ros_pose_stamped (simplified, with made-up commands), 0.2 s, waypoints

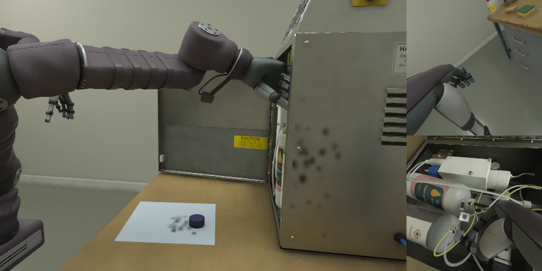R 96 -890 255, -42 -73 -55, 87 -50 1, 0, tips 15 32 139, 16 47 139, 7 36 70, -9 34 62, -23 33 56. L 482 -79 180, 0 0 -100, -100 0 0, 114, tips 15 24 137, 21 -109 141, 4 -109 141, -13 -110 136, -28 -111 118. Camera -512 -779 309, 97 15 -17, 16 -99 2
right_pose: {position: {x: 0.0957, y: -0.8896, z: 0.2548}, orientation: {x: 0.762, y: 0.438, z: -0.411, w: 0.240}}
right_gripper: {position: 0.0000}
right_thumb: {thumb_x: 0.0148, thumb_y: 0.0322, thumb_z: 0.1390}
right_index: {index_x: 0.0157, index_y: 0.0468, index_z: 0.1387}
right_middle: {middle_x: 0.0072, middle_y: 0.0361, middle_z: 0.0704}
right_ring: {ring_x: -0.0090, ring_y: 0.0345, ring_z: 0.0619}
right_little: {little_x: -0.0226, little_y: 0.0333, little_z: 0.0558}
left_pose: {position: {x: 0.4819, y: -0.0792, z: 0.1795}, orientation: {x: -0.707, y: 0.707, z: 0.001, w: 0.001}}
left_gripper: {position: 0.1142}
left_thumb: {thumb_x: 0.0150, thumb_y: 0.0244, thumb_z: 0.1374}
left_index: {index_x: 0.0211, index_y: -0.1092, index_z: 0.1406}
left_middle: {middle_x: 0.0040, middle_y: -0.1093, middle_z: 0.1405}
left_ring: {ring_x: -0.0126, ring_y: -0.1100, ring_z: 0.1359}
left_little: {little_x: -0.0281, little_y: -0.1111, little_z: 0.1181}

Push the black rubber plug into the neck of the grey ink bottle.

right_pose: {position: {x: 0.0950, y: -0.8906, z: 0.2529}, orientation: {x: 0.763, y: 0.435, z: -0.412, w: 0.241}}
right_gripper: {position: 0.0065}
right_thumb: {thumb_x: 0.0151, thumb_y: 0.0226, thumb_z: 0.1396}
right_index: {index_x: 0.0150, index_y: 0.0608, index_z: 0.1402}
right_middle: {middle_x: 0.0067, middle_y: 0.0335, middle_z: 0.0764}
right_ring: {ring_x: -0.0089, ring_y: 0.0327, ring_z: 0.0686}
right_little: {little_x: -0.0226, little_y: 0.0322, little_z: 0.0611}
left_pose: {position: {x: 0.4824, y: -0.0796, z: 0.1791}, orientation: {x: -0.707, y: 0.707, z: 0.000, w: 0.001}}
